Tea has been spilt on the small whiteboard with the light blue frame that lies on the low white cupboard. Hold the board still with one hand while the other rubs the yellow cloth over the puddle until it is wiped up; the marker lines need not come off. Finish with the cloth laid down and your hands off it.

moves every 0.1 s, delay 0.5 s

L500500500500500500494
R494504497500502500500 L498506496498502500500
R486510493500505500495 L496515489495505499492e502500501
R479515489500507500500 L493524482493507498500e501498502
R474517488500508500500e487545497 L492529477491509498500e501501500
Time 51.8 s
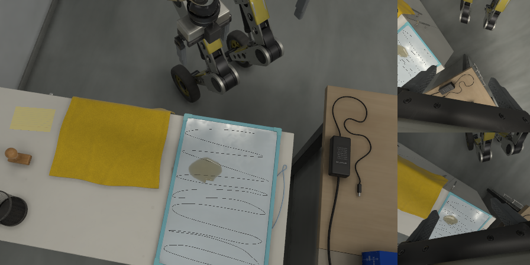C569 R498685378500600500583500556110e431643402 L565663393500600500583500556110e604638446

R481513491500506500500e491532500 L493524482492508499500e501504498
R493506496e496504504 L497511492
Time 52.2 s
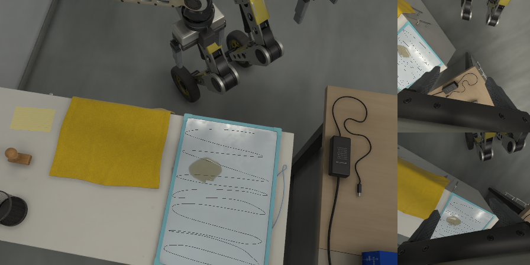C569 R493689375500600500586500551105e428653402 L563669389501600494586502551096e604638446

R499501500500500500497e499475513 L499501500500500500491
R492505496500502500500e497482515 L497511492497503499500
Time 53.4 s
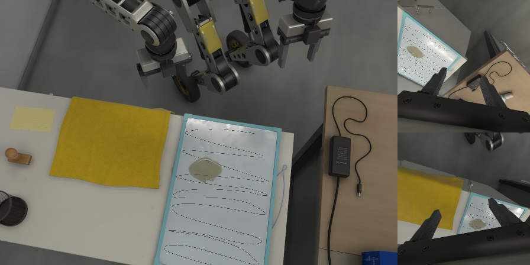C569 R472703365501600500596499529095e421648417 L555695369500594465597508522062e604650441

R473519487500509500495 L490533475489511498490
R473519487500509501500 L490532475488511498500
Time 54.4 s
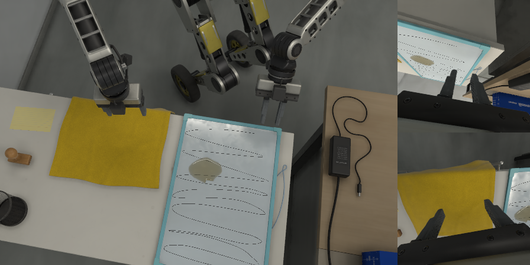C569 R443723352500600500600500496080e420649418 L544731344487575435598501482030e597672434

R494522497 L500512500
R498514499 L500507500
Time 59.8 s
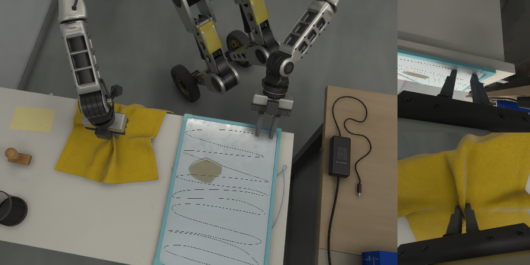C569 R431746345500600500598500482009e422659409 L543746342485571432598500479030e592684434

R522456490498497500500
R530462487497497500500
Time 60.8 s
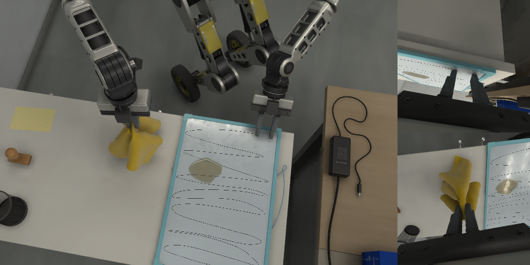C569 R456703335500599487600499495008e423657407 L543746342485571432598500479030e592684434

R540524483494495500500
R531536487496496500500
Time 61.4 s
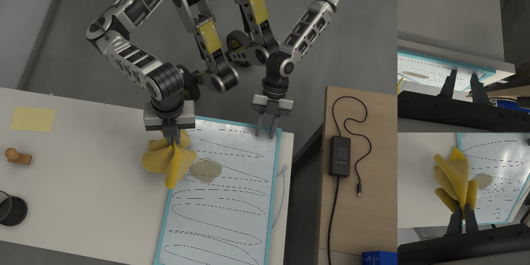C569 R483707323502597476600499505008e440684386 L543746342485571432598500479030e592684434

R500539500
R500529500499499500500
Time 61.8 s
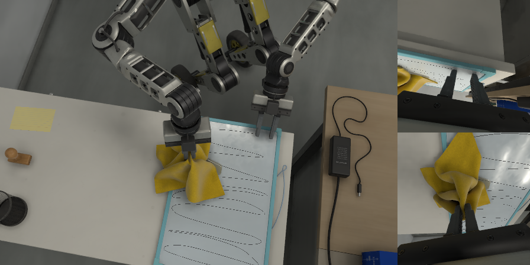C569 R488728320503596472600500509008e440690388 L543746342485571432598500479030e592684434

R500512500
hold
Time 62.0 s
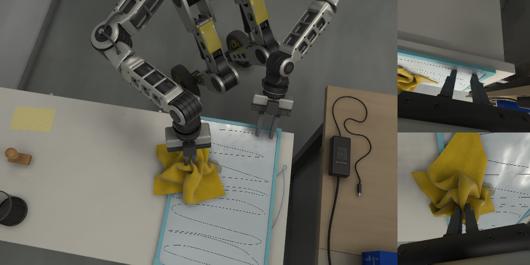C569 R488737320503596471599500510008e439691389 L543746342485571432598500479030e592684434

hold
R503508485
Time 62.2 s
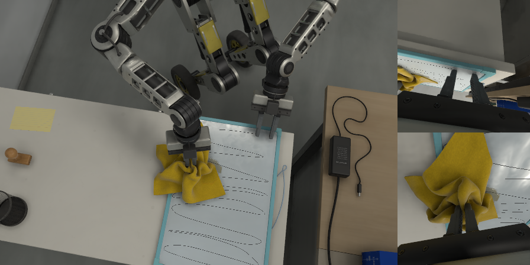C569 R488741320503596471599500511008e438692390 L543746342485571432598500479030e592684434

R507508472
R518508471
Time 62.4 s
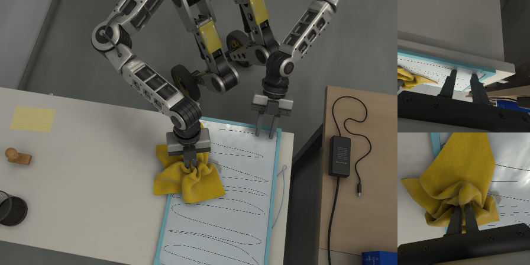C569 R488742320503595470599500510008e438692390 L543746342485571431598500479030e591684434

R528508478
R537507490
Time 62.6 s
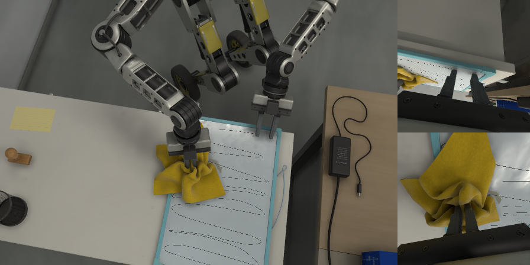C569 R488742320503595470599500511008e438692390 L543746342485571431598500479030e592684434

R539507502
R534508515
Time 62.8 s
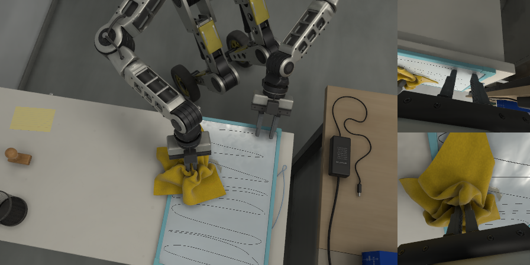C569 R489742314503595470599500510008e443695387 L543746342485571431598500479030e592684434

R527508525e504511503
R512508532
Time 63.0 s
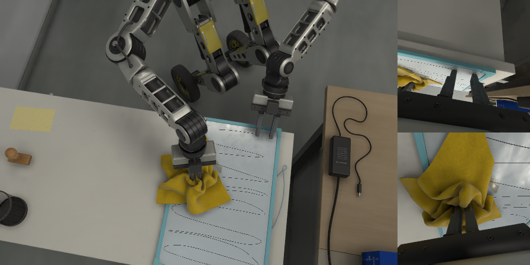C569 R493743310503595470599500510008e447697385 L543746342485571431598500479030e592684434

R498508534
R482508530502500500500
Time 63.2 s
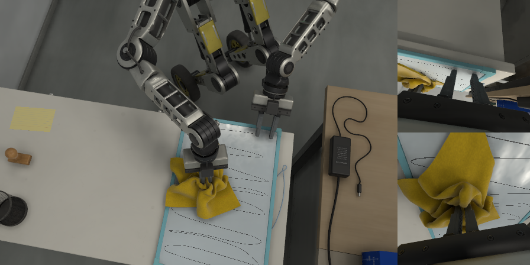C569 R503742309503595470599500510008e457700381 L543746342485571431598500479030e592684434

R471508523
R464508512
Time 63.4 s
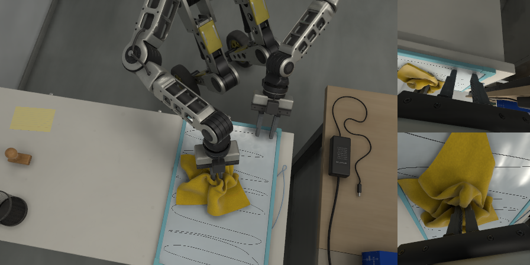C569 R508742312503595470599500510008e457700381 L543746342485571431598500479030e592684434

R461507500
R465507486
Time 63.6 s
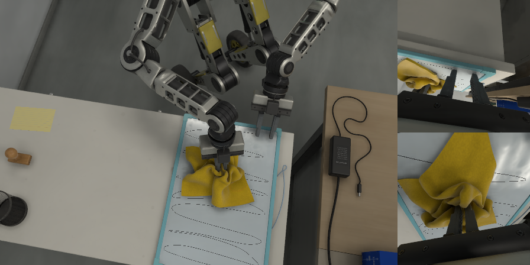C569 R509743321503595469599500511008e453701384 L543746342485571431598500479030e592684434

R473507475
R487507469
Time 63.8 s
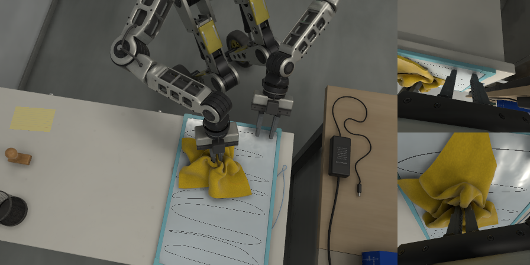C569 R505743325503595469599500511008e449700385 L543746342485571431598500479030e592684434

R501507467
R517507471
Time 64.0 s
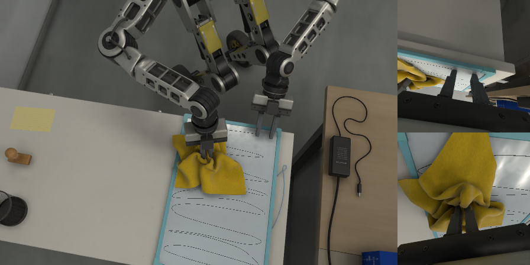C569 R498743327504595469599500511008e442697389 L543746342485571431598500479030e592684434

R528507478
R536507491
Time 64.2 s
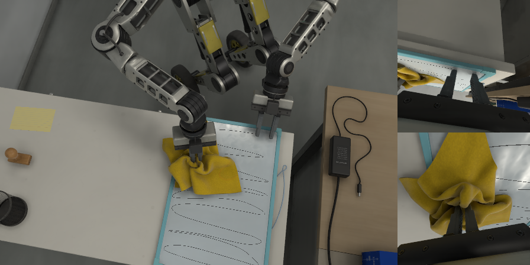C569 R490743321504595470599500511008e439693390 L543746342485571431598500479030e592684434

R537507503
R531507516
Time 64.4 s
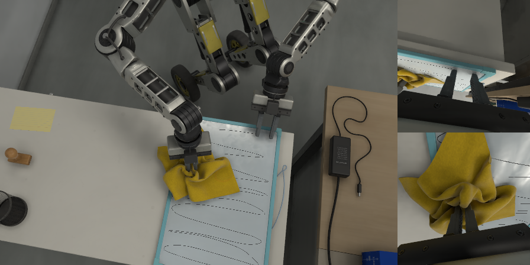C569 R489743314504595470599500510008e444696387 L543746342485571431598500479030e592684434

R522507525e500509504
R509507529
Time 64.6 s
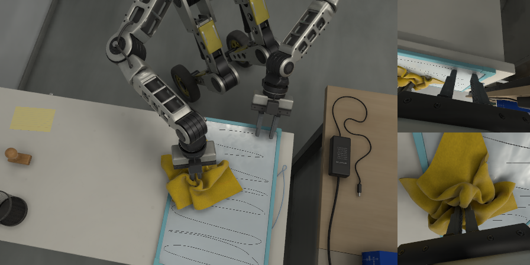C569 R493743310503595470599500510008e447697385 L543746342485571431598500479030e592684434

R497507529
R484507524
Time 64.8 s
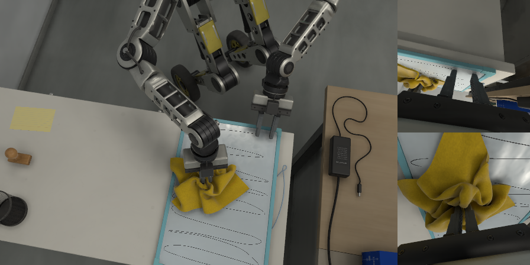C569 R503743310503595470599500510008e456700381 L543746342485571431598500479030e592684434

R475507517
R470507507
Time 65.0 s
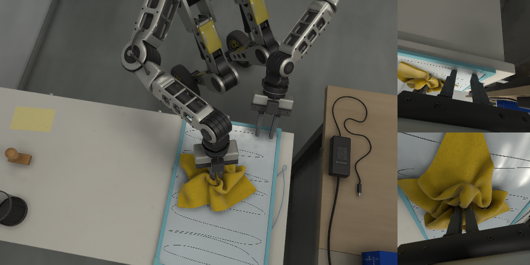C569 R508743314503595469599500510008e456701382 L543746342485571431598500479030e592684434

R470507498
R476507489
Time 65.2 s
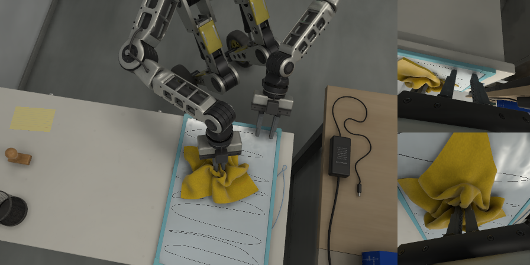C569 R508743319503595469599500511008e455702383 L543746342485571431598500479030e592684434

R483507482
R493507478
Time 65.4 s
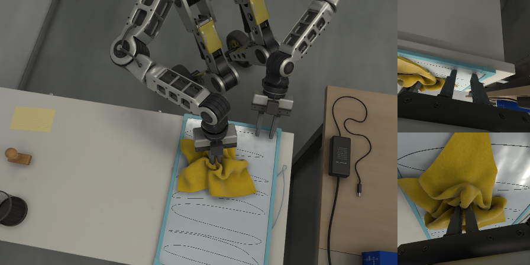C569 R503743324504595469599500511008e446699387 L543746342485571431598500479030e592684434

R502507479
R512507483
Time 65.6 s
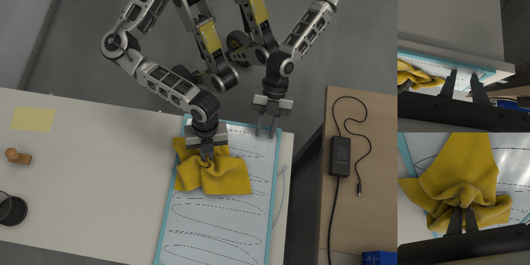C569 R498743324504595469599500511008e443697388 L543746342485571431598500479030e592684434

R518507488
R520507496
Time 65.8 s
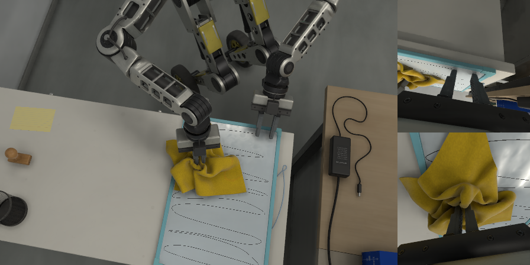C569 R493743320504595470599500511008e441696389 L543746342485571431598500479030e592684434

R520507503
R516507509
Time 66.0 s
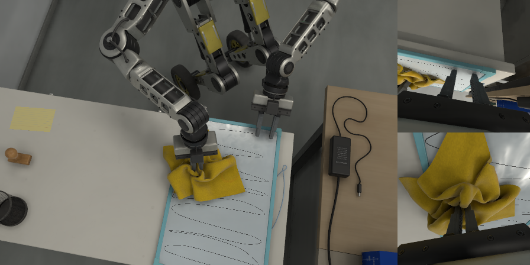C569 R493743317504595470599500511008e443696388 L543746342485571431598500479030e592684434

R511507513
R503507515
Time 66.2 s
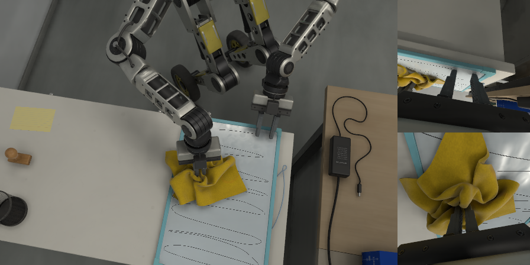C569 R497743313503595470599500510008e449699384 L543746342485571431598500479030e592684434

R497507514e491503507
R492507511
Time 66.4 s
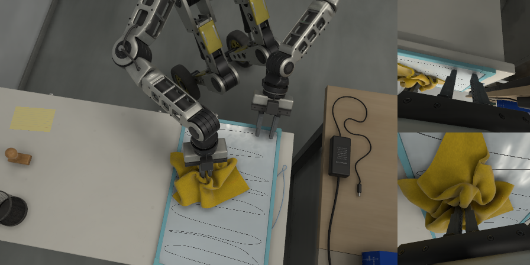C569 R501743313503595470599500510008e452700383 L543746342485571431598500479030e592684434

R488507507
R487507502
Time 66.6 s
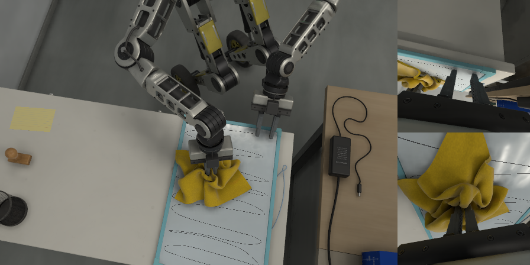C569 R503743316503595469599500510008e452700384 L543746342485571431598500479030e592684434

R488507499
hold
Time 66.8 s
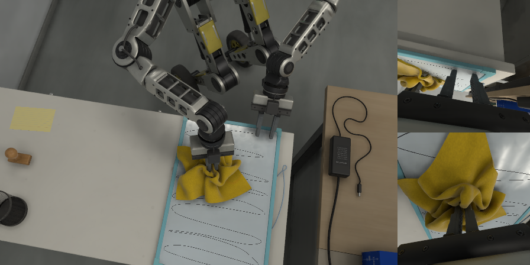C569 R503743319503595469599500511008e450700385 L543746342485571431598500479030e592684434

R496507499
hold
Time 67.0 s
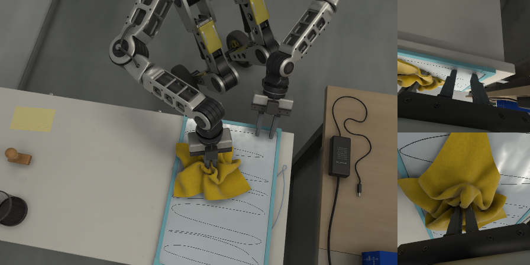C569 R501743320504595469599500511008e447700386 L543746342485571431598500479030e591684434

hold
R495495501
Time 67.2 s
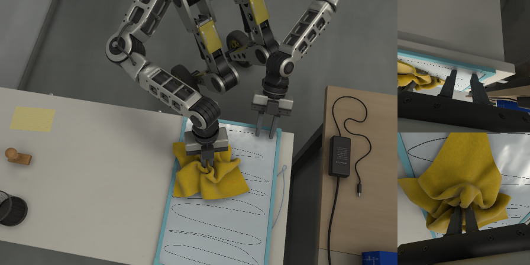C569 R499743320504595470599500511008e446699387 L543746342485571431598500479030e591684434

R491481501502502501500
R489465501
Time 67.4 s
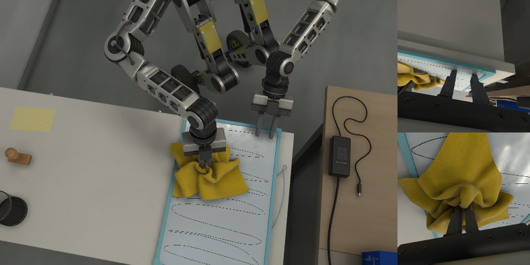C569 R498743320504595470599500511008e446699387 L543746342485571431598500479030e591684434

R487453502501502500500
R482450503501503500500
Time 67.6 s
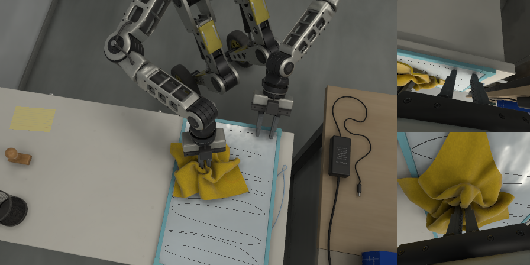C569 R498743320504595470599500511008e446698387 L543746342485571431598500479030e591684434

R476453504501504500500
R469458505502503500500
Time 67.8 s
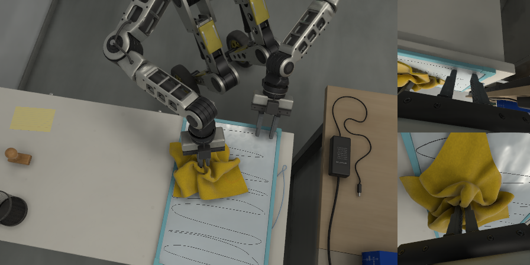C569 R496739320503596471600500510008e445697387 L543746342485571432598500479030e592684434

R462464506502504500500
R455473508502505500500
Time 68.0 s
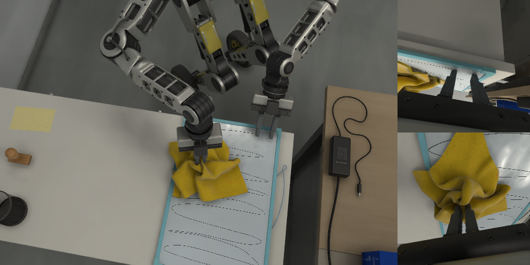C569 R494729321502596471600500508008e443693387 L543746342485571432598500479030e592684434

R451482509502506500500
R449490509502506500500
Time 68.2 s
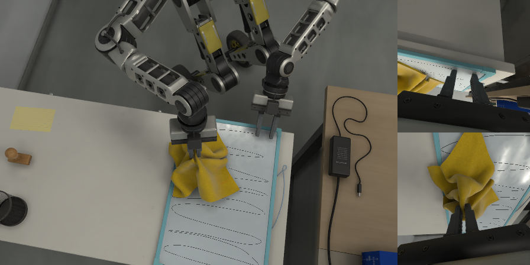C569 R490721322502596472600500506008e442690387 L543746342485571432598500479030e592684434

R448496510502505500500
R446500510502505500500
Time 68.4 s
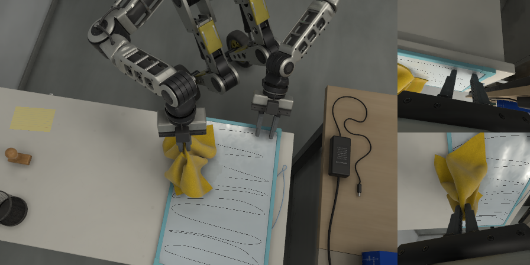C569 R480710324501596473600500503008e436683389 L543746342485571432598500479030e592684434

R446503510502506500500
R449512509502506500500
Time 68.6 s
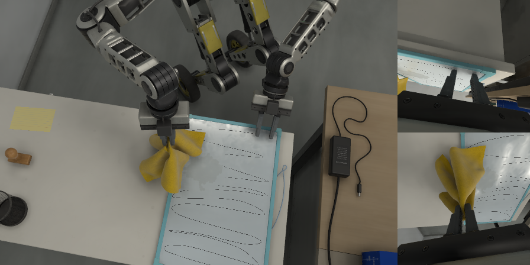C569 R470705326500597474600500498008e430675395 L543746342485571432598500479030e592684434

R454524508503505500500
R467537506502504500500
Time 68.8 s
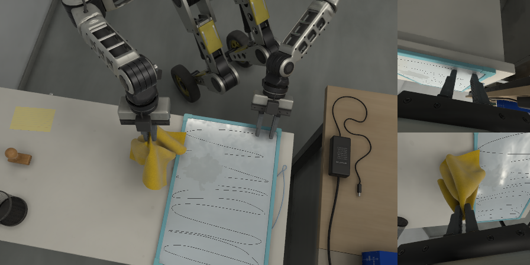C569 R458704328499597475600500495008e424663404 L543746342485571432598500479030e592684434

R481547504501504500500
R492552502
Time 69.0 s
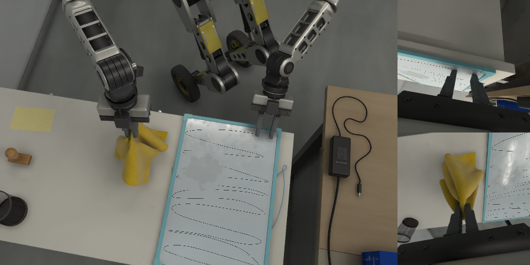C569 R447705331498597477600500491008e422655411 L543746342485571432598500479030e592684434

R498552500501502501500
R500543500501502501500
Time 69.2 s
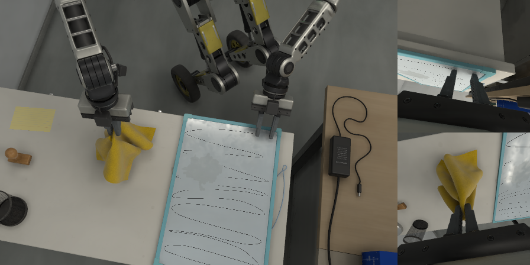C569 R439708333498598478599500487008e421653413 L543746342485571432598500479030e592684434

R500533500
R500524500
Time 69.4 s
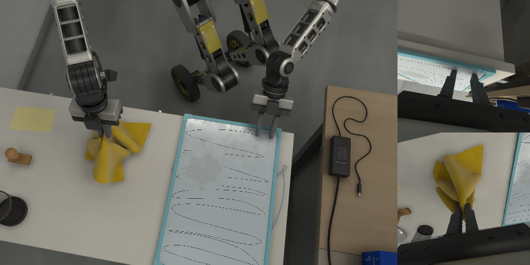C569 R432719334497598479599499484008e420653415 L543746342485571432598500479030e592684434

R500518499
R500511500
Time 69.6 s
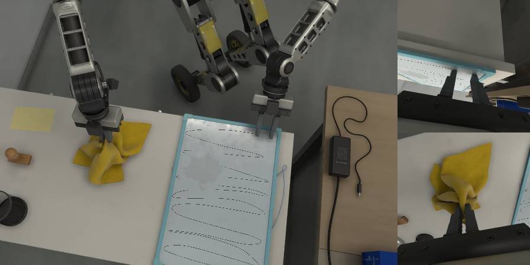C569 R431731334497598480599500483008e421655412 L543746342485571432598500479030e592684434

hold
hold
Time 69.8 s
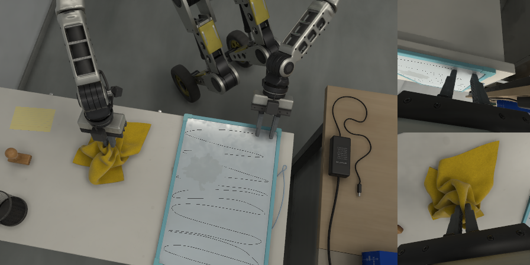C569 R431738334496598480598500482008e421657411 L543746342485571432598500479030e592684434

hold
hold
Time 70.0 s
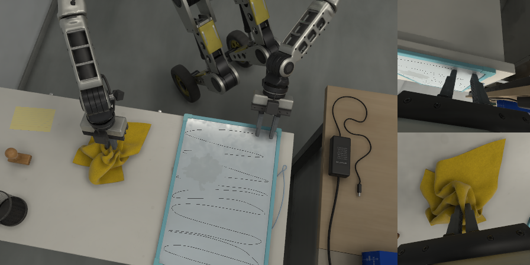C569 R431741334496598480598500482008e421658410 L543746342485571432598500479030e592684434

hold
R501504500501500500522 L500496501
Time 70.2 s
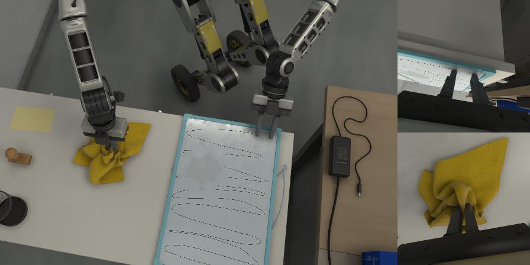C569 R431742334496598480598500482008e421658409 L543746342485571432598500479030e592684434

R501504500501500500540 L501484502
R500503500501500499540 L501471502
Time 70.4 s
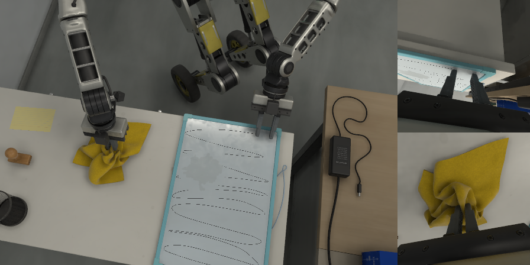C569 R431742334496598480598500482008e421658409 L543746342485571432598500479030e592684434

R500499501500500500520 L501467504501500500522
R500491503500500500500 L501467506
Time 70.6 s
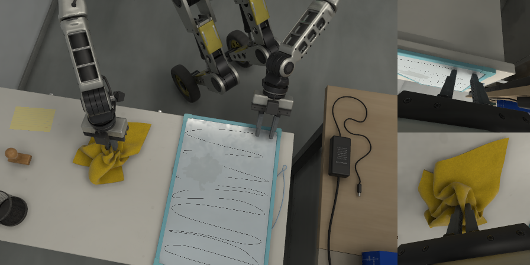C569 R431742334496598480598500482008e421658409 L543746342485571432598500479030e592684434

R501479505501500500508e497493509 L502468509500500500526
R502464507e496489514 L502468511
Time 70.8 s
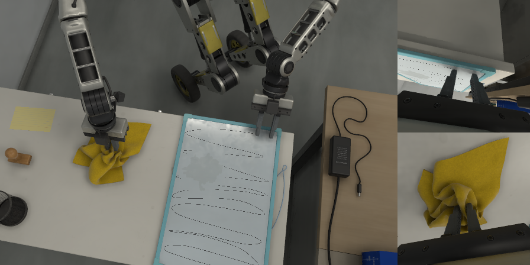C569 R431743334496598480598500482043e421659409 L543743342485572432598500479030e593682434

R502455508500500500506 L502469511500500500510
R501453509 L502474509
